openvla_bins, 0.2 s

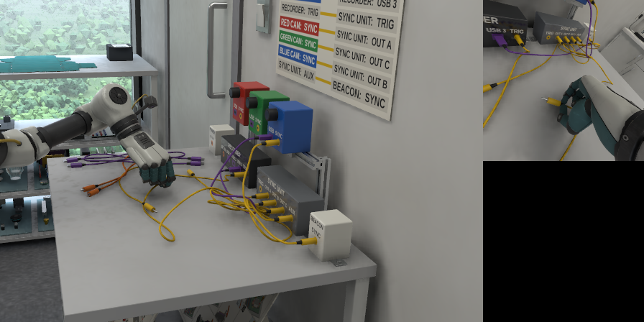R -190 62 1306, 6 91 42, 79 22 -58, 0, tips 17 38 106, 20 53 108, 7 45 63, -10 43 56, -22 42 51. Base. Camera 494, 3 -95 -31

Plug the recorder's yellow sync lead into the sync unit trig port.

128 136 131 128 128 128 0 128 128 128 128 128 128 128 128 128 128 128 128 128 128 128 128 128 128
